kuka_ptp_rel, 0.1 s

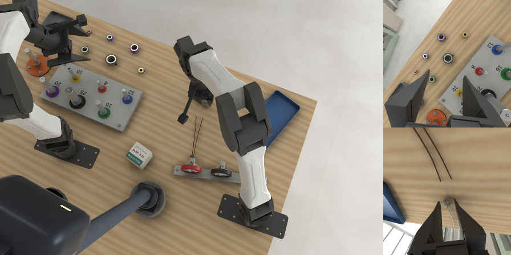R joints 44 32 87 60 108 42, 347 -56 21, 23 -20 -95, -1 98 -21, 31. L joints -30 -6 119 57 64 84, 355 336 125, 37 -30 -88, -89 -40 -23, 75. Camera -91 -157 975, 34 11 -94, 34 -94 1

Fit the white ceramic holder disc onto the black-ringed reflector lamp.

R: PTP_REL {A1 -0.04, A2 -0.14, A3 0.35, A4 -0.40, A5 -0.02, A6 -0.07}
